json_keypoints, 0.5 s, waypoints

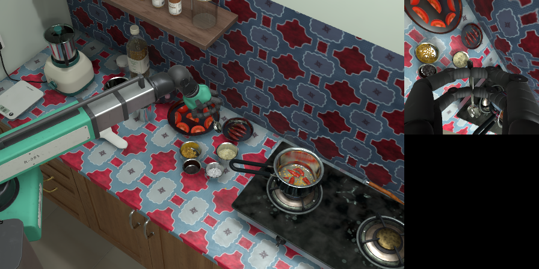R 357 -696 1082, 15 -45 -88, 8 -88 46, 0, tips 18 -8 129, 18 6 129, -18 9 130, -18 -8 131. Camera -875 -470 2481, 62 -10 -78, -16 -99 0
{"arm": {"points": [339.0, -642.1, 1187.5, 355.9, -686.9, 1077.0, 357.4, -704.5, 1086.2], "thumb": [18.1, -8.4, 129.1], "index": [18.4, 5.6, 128.6], "middle": [-18.4, 8.8, 130.1], "ring": [-18.4, -8.5, 131.1]}}

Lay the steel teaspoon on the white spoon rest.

{"arm": {"points": [379.1, -566.6, 1178.0, 382.9, -591.1, 1060.2, 395.4, -606.0, 1065.4], "thumb": [18.1, -8.1, 129.2], "index": [18.4, 4.6, 128.5], "middle": [-18.4, 4.5, 127.8], "ring": [-18.4, -3.4, 127.9]}}
